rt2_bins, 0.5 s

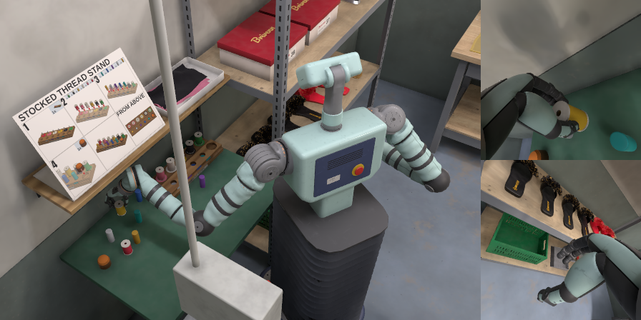R 223 -299 9, 0 0 -100, 100 1 0, 55, tips 13 5 105, 18 73 105, 3 73 106. L 347 687 124, 0 0 -100, -52 -85 0, 27, tips 13 -18 104, 18 -57 105, 3 -59 105. Base. Camera -938 770 1544, 64 -30 -71, -44 -90 -2

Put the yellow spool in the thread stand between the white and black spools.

0 128 128 128 128 128 128 79 128 128 128 128 128 128 128 128 128 168 52 131 128 128 102 214 128 128 128 128 128 128 128 128 128 128 128 128
